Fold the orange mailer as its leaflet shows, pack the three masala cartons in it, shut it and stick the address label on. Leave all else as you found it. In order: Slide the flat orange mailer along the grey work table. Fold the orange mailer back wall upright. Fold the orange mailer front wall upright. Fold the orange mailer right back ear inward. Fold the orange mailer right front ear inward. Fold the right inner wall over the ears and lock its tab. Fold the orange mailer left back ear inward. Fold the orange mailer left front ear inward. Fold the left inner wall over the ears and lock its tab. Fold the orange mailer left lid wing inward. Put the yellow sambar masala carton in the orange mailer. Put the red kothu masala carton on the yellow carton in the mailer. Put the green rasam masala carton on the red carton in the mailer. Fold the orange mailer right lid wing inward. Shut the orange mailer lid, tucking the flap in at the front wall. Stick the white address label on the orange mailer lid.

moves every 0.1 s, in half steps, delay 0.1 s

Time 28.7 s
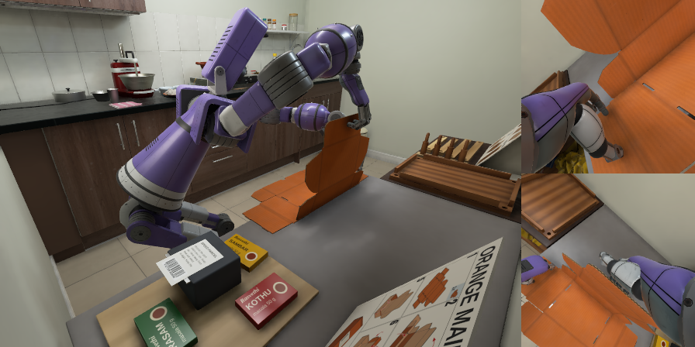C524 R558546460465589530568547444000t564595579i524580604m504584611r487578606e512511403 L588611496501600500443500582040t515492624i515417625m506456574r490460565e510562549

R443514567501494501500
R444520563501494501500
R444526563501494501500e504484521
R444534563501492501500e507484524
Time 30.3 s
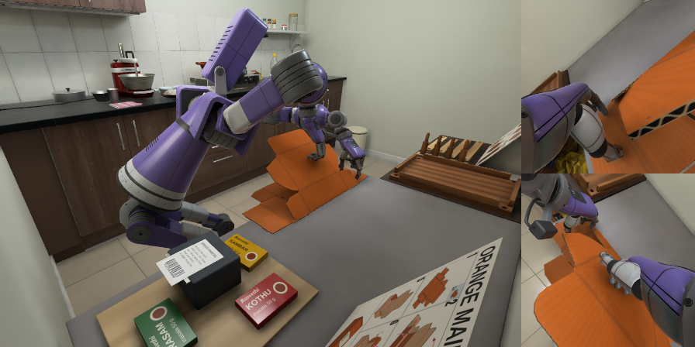C524 R540586478459588523577547457000t564595579i523581605m505584611r487578606e520517406 L588611496501600500443500582040t515492624i515417625m506456574r490460565e510562549

R551568449
R547570451
R534556463
R517540483
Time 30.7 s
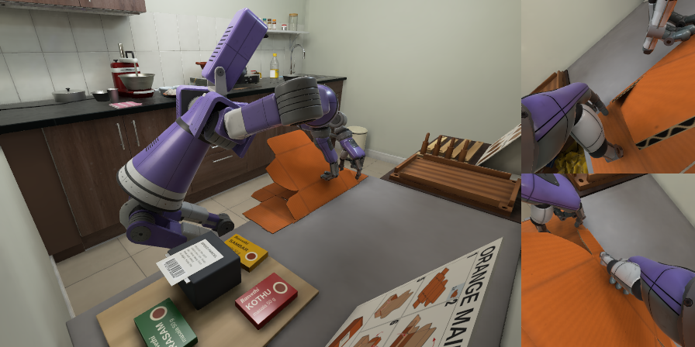C524 R549598469459588522578547458000t564595579i523581605m504582610r487578606e520524401 L588611496501600500443500582040t515492624i515417625m506456574r490460565e510562549

R506528497m500503502
R501524501m500504503
R500526503
R499528501m501506505
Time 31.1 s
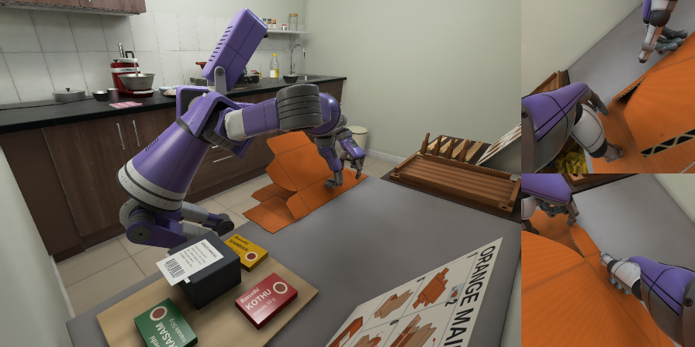C524 R551603467460589522578545458000t564595579i523579603m504581608r487578606e521527400 L588611496501600500443500582040t515492624i515417625m506456574r490460565e510562549

R497526503i501504503 L500534503
R497524503m501509507
Ri501505504m501511508
Ri501506504m501513508
